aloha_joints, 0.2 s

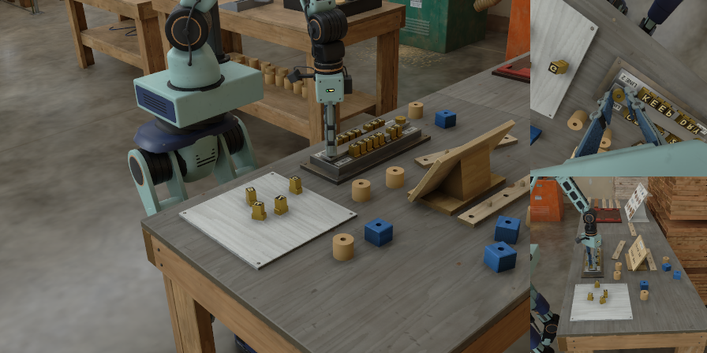R joints -51 29 -36 126 31 33 123, 391 130 63, 1 0 -100, -76 65 0, 26. Torso joints 400. Base. Camera 1372 -797 704, -71 53 -47, 62 78 -7
[-0.890, 0.505, -0.625, 2.200, 0.538, 0.582, 2.149, 0.19, 0.400, 0.000, 0.000, 0.000]

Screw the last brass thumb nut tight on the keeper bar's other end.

[-0.890, 0.505, -0.625, 2.200, 0.538, 0.582, 2.150, 0.27, 0.400, 0.000, 0.000, 0.000]
